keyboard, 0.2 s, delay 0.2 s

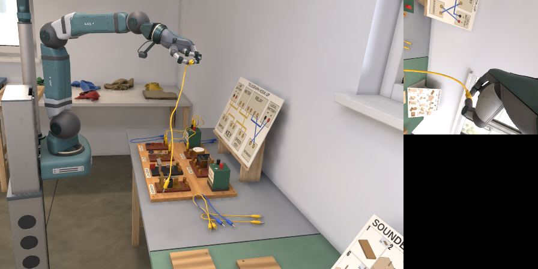R -19 166 1145, 44 47 -77, 87 -3 48, 2, tips 18 34 107, 18 57 108, 7 45 63. Base. Camera 755, 2 33 94, 100 -7 0

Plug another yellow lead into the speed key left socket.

> r1 s1 x2
